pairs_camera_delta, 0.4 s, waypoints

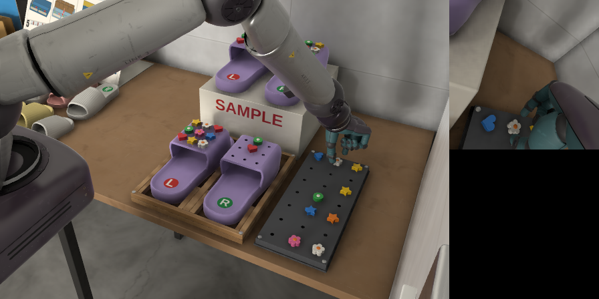R 263 10 1044, 3 79 61, 74 -43 52, 18, tips 15 24 125, 15 70 126, 6 43 74, -10 40 66, -21 39 60. Base. Camera 656, 0 -80 -59

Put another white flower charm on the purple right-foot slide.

position x=-2 y=+3 z=+4 rotation rx=+0.1 ry=+0.0 rz=+0.1 grip=-1 thumb thumb_x=+0 thumb_y=+0 thumb_z=+0 index index_x=+0 index_y=+0 index_z=+0 middle middle_x=+0 middle_y=+0 middle_z=+0 ring ring_x=+0 ring_y=+0 ring_z=+0 little little_x=+1 little_y=+0 little_z=+0 | base forward=+0 left=+0 turn_left=+0.0
